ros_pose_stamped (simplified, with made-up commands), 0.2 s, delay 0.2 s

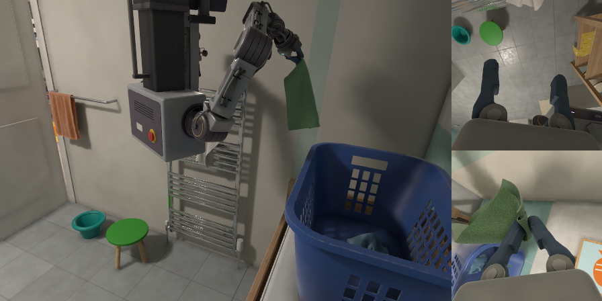R 440 -211 1448, 82 -4 -58, 58 -3 82, 3. L 353 369 1324, 0 0 -100, 0 -100 0, 72. Base. Camera -437 -889 1517, 58 72 -39, 79 -62 4
right_pose: {position: {x: 0.4396, y: -0.2109, z: 1.4477}, orientation: {x: 0.643, y: 0.612, z: 0.317, w: 0.334}}
right_gripper: {position: 0.0035}
left_pose: {position: {x: 0.3531, y: 0.3688, z: 1.3237}, orientation: {x: 1.000, y: 0.000, z: 0.000, w: 0.000}}
left_gripper: {position: 0.0720}
base: {forward: 0.0000, left: 0.0000, turn_left: 0.000}

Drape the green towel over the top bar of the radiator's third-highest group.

right_pose: {position: {x: 0.4393, y: -0.2107, z: 1.4477}, orientation: {x: 0.642, y: 0.612, z: 0.317, w: 0.334}}
right_gripper: {position: 0.0060}
left_pose: {position: {x: 0.3529, y: 0.3690, z: 1.3238}, orientation: {x: 1.000, y: 0.000, z: 0.000, w: 0.000}}
base: {forward: -0.0254, left: 0.1235, turn_left: 0.148}
